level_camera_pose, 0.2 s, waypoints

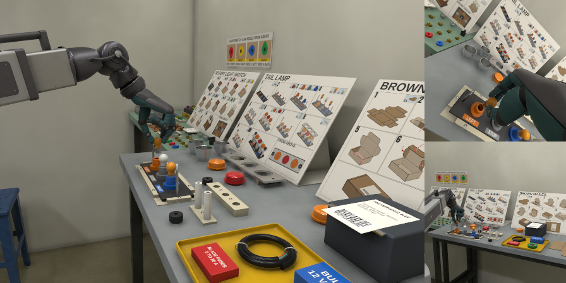R -138 189 819, 1 100 1, 93 -1 37, 15, tips 15 31 122, 24 60 122, 7 61 122, -8 28 64, -17 31 56. Base. Camera 282, 1 23 97, 100 -3 0
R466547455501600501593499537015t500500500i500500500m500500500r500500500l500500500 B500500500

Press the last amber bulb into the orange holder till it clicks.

R465550455501600501593499538000t501512496i499495499m500494497r500500499l501500501
